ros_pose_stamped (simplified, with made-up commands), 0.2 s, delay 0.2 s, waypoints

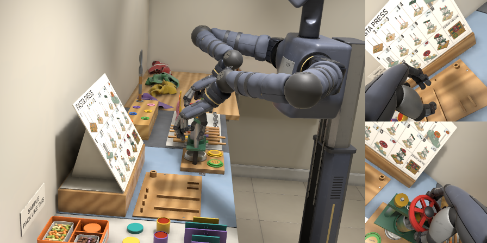R 405 -77 1020, 2 1 -100, 98 -19 2, 71, tips 12 7 124, 24 97 126, 5 89 125, -10 43 56, -22 42 51. L 477 185 1003, -1 0 -100, -98 19 1, 35, tips 15 -22 124, 24 -72 126, 7 -72 125, -10 -41 66, -22 -39 59. Base. Camera 717 1596 1521, -14 -94 -31, -99 13 6
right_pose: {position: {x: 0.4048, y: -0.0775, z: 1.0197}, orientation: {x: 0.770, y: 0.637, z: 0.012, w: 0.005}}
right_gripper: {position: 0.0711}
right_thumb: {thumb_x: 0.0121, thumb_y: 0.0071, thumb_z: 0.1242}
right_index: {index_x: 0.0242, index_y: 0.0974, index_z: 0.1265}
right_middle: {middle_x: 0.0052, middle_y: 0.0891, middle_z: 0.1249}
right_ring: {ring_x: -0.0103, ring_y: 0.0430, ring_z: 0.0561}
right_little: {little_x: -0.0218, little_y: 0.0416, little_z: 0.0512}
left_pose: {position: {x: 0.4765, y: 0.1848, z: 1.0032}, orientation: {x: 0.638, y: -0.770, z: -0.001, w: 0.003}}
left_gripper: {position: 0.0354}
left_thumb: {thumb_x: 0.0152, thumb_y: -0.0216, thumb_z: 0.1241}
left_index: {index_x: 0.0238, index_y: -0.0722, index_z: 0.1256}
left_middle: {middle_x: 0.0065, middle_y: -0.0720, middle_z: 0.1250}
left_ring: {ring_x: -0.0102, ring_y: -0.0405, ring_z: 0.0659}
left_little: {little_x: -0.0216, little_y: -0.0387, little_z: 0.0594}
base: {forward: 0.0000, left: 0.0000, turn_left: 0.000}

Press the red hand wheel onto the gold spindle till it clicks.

right_pose: {position: {x: 0.4046, y: -0.0776, z: 1.0043}, orientation: {x: 0.768, y: 0.641, z: -0.002, w: 0.000}}
right_gripper: {position: 0.0515}
right_thumb: {thumb_x: 0.0174, thumb_y: 0.0479, thumb_z: 0.1166}
right_index: {index_x: 0.0227, index_y: 0.0783, index_z: 0.1288}
right_middle: {middle_x: 0.0056, middle_y: 0.0714, middle_z: 0.1221}
right_ring: {ring_x: -0.0107, ring_y: 0.0425, ring_z: 0.0556}
right_little: {little_x: -0.0220, little_y: 0.0415, little_z: 0.0517}
left_pose: {position: {x: 0.4782, y: 0.1850, z: 1.0028}, orientation: {x: 0.638, y: -0.770, z: -0.002, w: 0.004}}
left_thumb: {thumb_x: 0.0154, thumb_y: -0.0213, thumb_z: 0.1236}
left_index: {index_x: 0.0232, index_y: -0.0716, index_z: 0.1252}
left_ring: {ring_x: -0.0105, ring_y: -0.0413, ring_z: 0.0644}
left_little: {little_x: -0.0209, little_y: -0.0396, little_z: 0.0588}
base: {forward: 0.0000, left: 0.0000, turn_left: 0.001}
